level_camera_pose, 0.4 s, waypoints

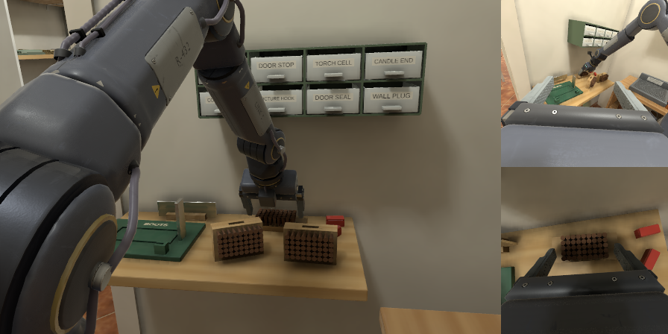R 41 349 813, 13 84 53, 97 0 -23, 106. L -458 110 517, 83 7 56, 56 -8 -82, 110. Camera 395, -1 29 96, 100 4 0
R510587453513584553597500477106 L385527379583507556556492418110

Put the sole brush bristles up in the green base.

R511591456512584553597500477106
